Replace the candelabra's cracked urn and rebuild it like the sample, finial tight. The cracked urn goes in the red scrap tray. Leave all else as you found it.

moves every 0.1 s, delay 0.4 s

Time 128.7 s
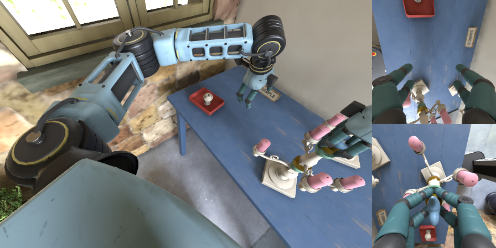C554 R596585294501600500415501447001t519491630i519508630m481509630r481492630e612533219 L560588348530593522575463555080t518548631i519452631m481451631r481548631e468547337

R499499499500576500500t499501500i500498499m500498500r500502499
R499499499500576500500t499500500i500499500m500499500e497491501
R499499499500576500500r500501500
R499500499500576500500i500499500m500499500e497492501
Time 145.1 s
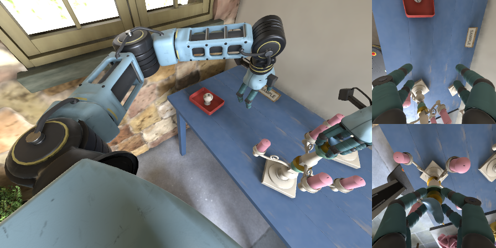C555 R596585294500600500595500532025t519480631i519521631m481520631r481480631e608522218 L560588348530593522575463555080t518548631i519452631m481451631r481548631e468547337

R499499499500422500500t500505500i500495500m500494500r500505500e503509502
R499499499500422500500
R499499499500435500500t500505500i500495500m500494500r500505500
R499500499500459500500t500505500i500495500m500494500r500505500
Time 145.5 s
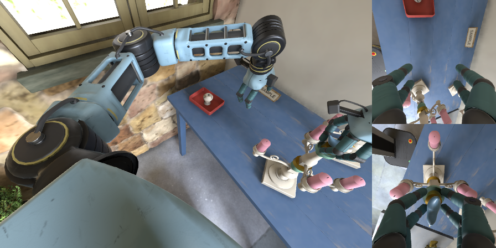C555 R596585294500600500545500589025t519480631i519521631m481520631r481480631e610525218 L560589348530593522575463555080t518548631i519452631m481451631r481548631e468547337

Rt500505500i500495500r500505500
Rt500502499i500495498m500495498r500505498
Rt500506498i500490496m500490496r500510496
Rt500508496i500487494m500486494r500513494
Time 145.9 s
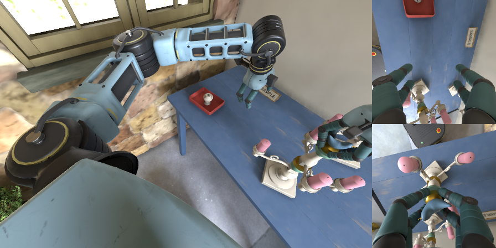C555 R596585294500600500455500589014t519485631i519516631m481515631r481485631e611528218 L560589348530593522575463555080t518548631i519452631m481451631r481548631e468547337

R499499499500504500500i500487494r500513494
R499499499500524500500m500489495e498496502
R499499499500546500500
R499499499500564500500t499508497i500488495m500488494r500512495e496491502
R499499499500572500500t499510496i500488495m500485493r500511495
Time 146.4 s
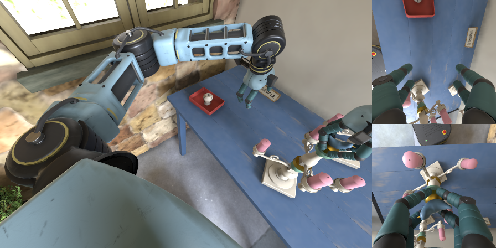C555 R596586294500600500447500585006t519489630i519512630m481509630r481489630e611529218 L560589348530593522575463555080t518548631i519452631m481451631r481548631e468547337

R499498499500574500500t499510496i500486493m500484492r500514493
R499497499500575500500m500483491e496491501
R499498499500576500500i500488494m500484492r500512494
R499497499500572500500i500489495m500486493r500511495e495489502
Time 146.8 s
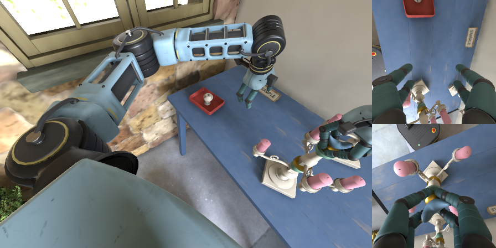C555 R596586294500600500484500599001t519490629i519507629m481508630r481493629e611528218 L560589347530593522575463555080t518548631i519452631m481451631r481548631e468547337

R499497499500553500500t500508497i500490495m500487494r500510495
R499498499501530499500i500491496m500488494r500509496
Rt500507497i500492496m500489495r500508496
Rt499506498i500494497m500490496r500506497
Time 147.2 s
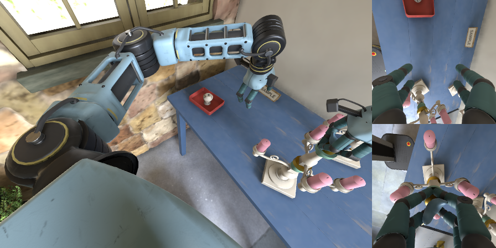C555 R596586294500600500562501578000t519491629i519505628m481507629r481495628e609525218 L560588347530593522575463555080t518548631i519452631m481451631r481548631e468547337

Rt499504499i500496498m500492497r500504498
R499498499500502500500i500497499m500493497r500503499
Rt499503499i500498499m500494498r500502499
Rt499502500i500500499m500496499r500501500
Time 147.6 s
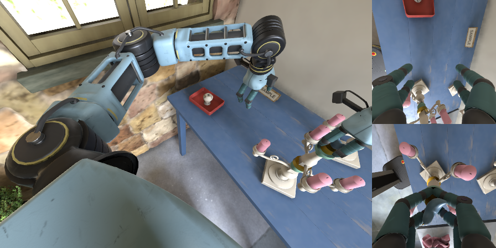C555 R596586294500600500590500544000t519492629i519505629m481507630r481495628e609523218 L560589347530593522575463555080t518548631i519452631m481451631r481548631e468547337

R498498499500511500500t499501500i500502501m500498499r500498501
R498498499500526500500t499500500i500503501m500498499r500497501
R498498499500541500500m500499499
R498498499500549499500i500504501m500499500r500496501e495492501
R497498498500543499500i500505502
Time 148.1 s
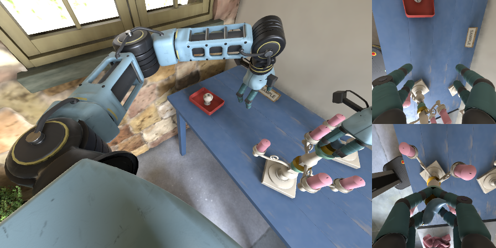C555 R596586294500600500590500543000t519491630i519505629m481508630r481495629e609523218 L560589347530593522575463555080t518548631i519452631m481451631r481548631e468547337

R498498498501529499500
hold
R498498499r500495502
R498498499500503500500
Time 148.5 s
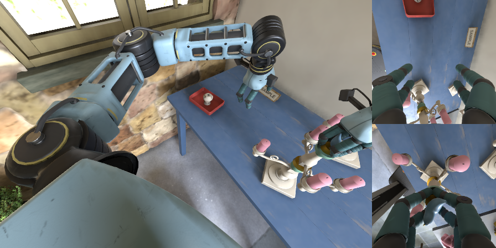C555 R596586293500600499599500510000t519490630i519505629m481509630r481495629e608522218 L560589347530593522575463555080t518548631i519452631m481451631r481548631e468547337

hold
Rt500500501r500494502
Rt500500501i500504501m500498499r500496501
R498498499500498500500t500500499i500501501m500499500r500499501
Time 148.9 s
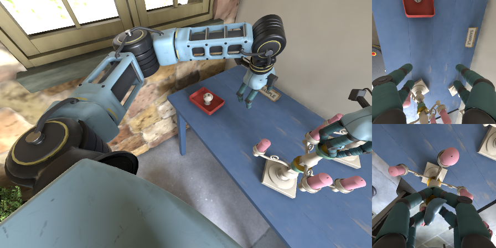C555 R595586293500600500599500487000t519490630i519505629m481510631r481495629e607520218 L560588347530593522575463555080t518548631i519452631m481451631r481548631e468547337

R498498499500494500500t500499499i500501500m500501500r500499500
R498498499500489500500t500497499i500503500m500503500r500496500
R498498499500486500500t500495500i500505500m500506500r500494500
R498498499500486500500t500482500i500521501m500519499r500477501
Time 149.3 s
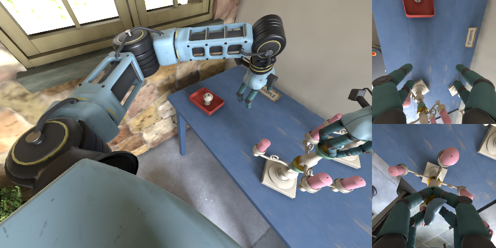C555 R595586293500600500599500487000t519490631i519505629m481510631r481495629e607520218 L560588347530593522575463555080t518548631i519452631m481451631r481548631e468547337

R498498499500489500500t500472500i500538500m500533498r500460500
Rt500478500i500541498m500525499r500458498
Ri500521500m500513500r500480500
R500500499i500504501r500497501
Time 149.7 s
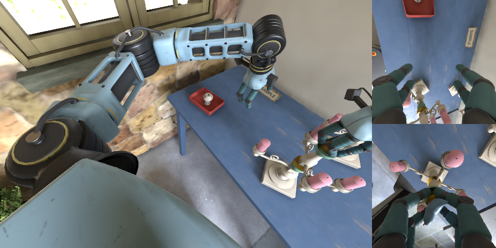C555 R595586293500600500600500500007t519485630i519508629m481514631r481493629e608521218 L560588347530593522575463555080t518548631i519452631m481451631r481548631e468547337

Rt500499501i500495502r500505502
hold
hold
Rr500501500
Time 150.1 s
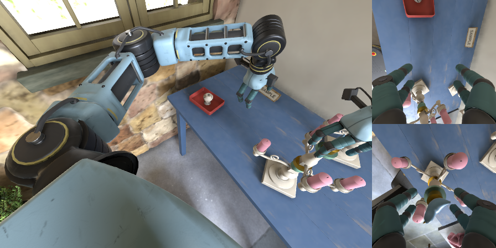C554 R595585294500600500600500507068t519461631i519545629m481540630r481455629e608522218 L560588348530593522575463555080t518548631i519452631m481451631r481548631e468547337

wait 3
R499499499
R499497499
R499491499
R499484499t500494500i500506500m500506500r500494500
R499472499t500491500i500509500m500508500r500491500e495489499
R497463498e493485499
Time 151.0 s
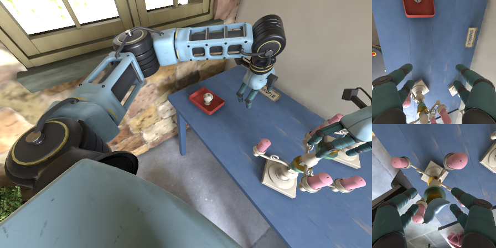C555 R595586293500600500600500507064t519460631i519540631m481540631r481460631e608522218 L560588348530593522575463555080t518548631i519452631m481451631r481548631e468547337

R491457496
R482456493
R470458489500499500500
R460462486
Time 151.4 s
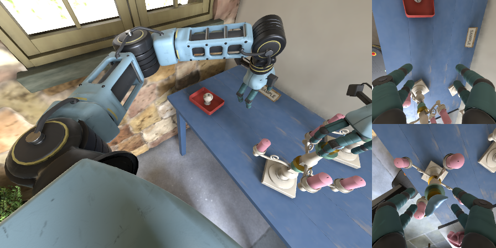C555 R595581293500600500600500507073t519455632i519544631m481544631r481456631e608520218 L560588348530593522575463555080t518548631i519452631m481451631r481548631e468547337

R451465484
R447468482e485479497
R448471482
R454475484
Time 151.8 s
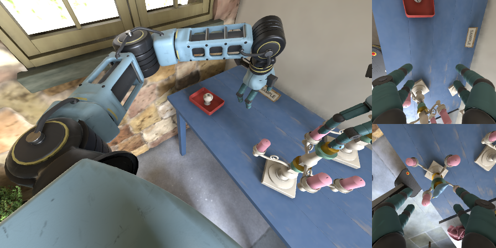C555 R592569292500600500600500507081t519451631i519549631m481548631r481451631e605515216 L560589348530593522575463555080t518548631i519452631m481451631r481548631e468548337

R464481487
R475487491
R487493495
R494496497
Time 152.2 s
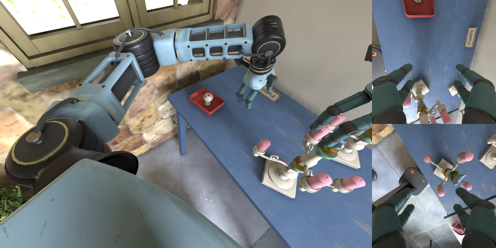C555 R575556287500600500600500508081t519451631i519549631m481548631r481451631e601508214 L560589348530593522575463555080t518548631i519452631m481451631r481548631e468547337

hold
hold
hold
hold
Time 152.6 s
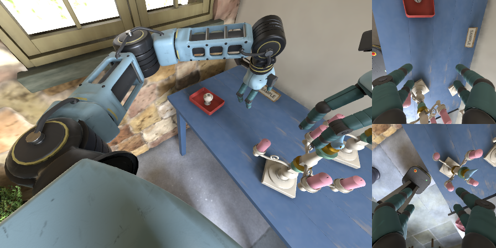C554 R565551283500600500600500508081t519451631i519549631m481548631r481451631e598505214 L561588348530593522575463555080t518548631i519452631m481451631r481548631e468547337

hold
hold
hold
hold
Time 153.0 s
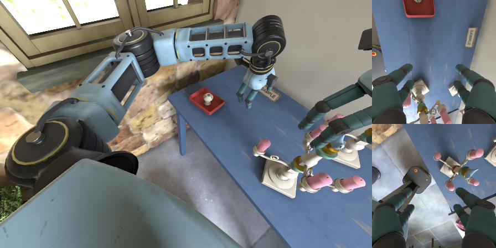C555 R565551283500600500600500508081t519451631i519549631m481548631r481451631e598505214 L561588348530593522575463555080t518548631i519452631m481451631r481548631e468547337

hold
hold
hold
hold
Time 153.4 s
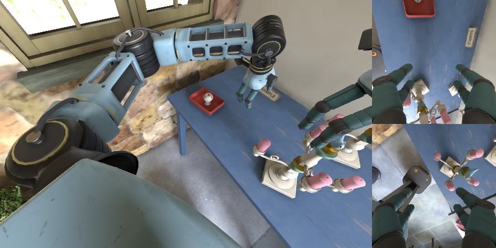C555 R565551283500600500600500508081t519451631i519549631m481548631r481451631e598505214 L561588348530593522575463555080t518548631i519452631m481451631r481548631e468547337

done
